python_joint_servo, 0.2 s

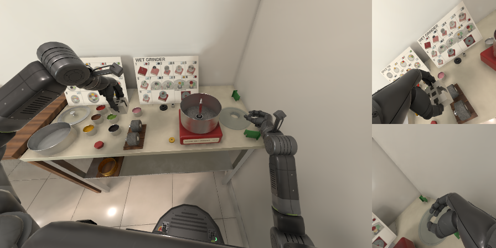R joints 10 14 1 116 8 -54 85, 554 -244 147, 72 58 -38, 62 -79 -4, 19, tips 15 30 124, 23 64 125, 6 64 125, -10 40 66, -21 39 59. L joints 68 68 -45 120 62 -95 55, 447 334 258, 0 0 -100, -97 -24 0, 50, tips 15 -14 124, 24 -79 125, 6 -79 125, -10 -42 56, -22 -42 51. Torso joints 309. Base. Head 7 47. Camera 84 11 578, 66 8 -75, 12 -99 0
right.servo_j([0.178, 0.250, 0.015, 2.032, 0.148, -0.941, 1.487])
right.gripper.move(0.019)
right.move_thumb(0.015, 0.030, 0.124)
right.move_index(0.023, 0.064, 0.125)
right.move_middle(0.006, 0.064, 0.125)
right.move_ring(-0.010, 0.040, 0.066)
right.move_little(-0.021, 0.039, 0.059)
left.servo_j([1.189, 1.183, -0.781, 2.101, 1.073, -1.658, 0.962])
left.gripper.move(0.050)
left.move_thumb(0.015, -0.014, 0.124)
left.move_index(0.024, -0.079, 0.125)
left.move_middle(0.006, -0.079, 0.125)
left.move_ring(-0.010, -0.042, 0.056)
left.move_little(-0.022, -0.042, 0.051)
torso.move(0.309)
base.move(0.000, 0.000, 0.000)
head.move(0.120, 0.819)

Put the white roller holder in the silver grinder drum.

right.servo_j([0.178, 0.250, 0.015, 2.033, 0.149, -0.941, 1.487])
right.gripper.move(0.020)
right.move_thumb(0.015, 0.029, 0.124)
right.move_index(0.023, 0.064, 0.124)
left.servo_j([1.263, 0.988, -0.836, 2.075, 0.999, -1.778, 1.044])
left.gripper.move(0.035)
left.move_thumb(0.017, -0.036, 0.120)
left.move_index(0.023, -0.067, 0.123)
left.move_middle(0.006, -0.069, 0.122)
left.move_ring(-0.010, -0.043, 0.056)
left.move_little(-0.021, -0.042, 0.051)
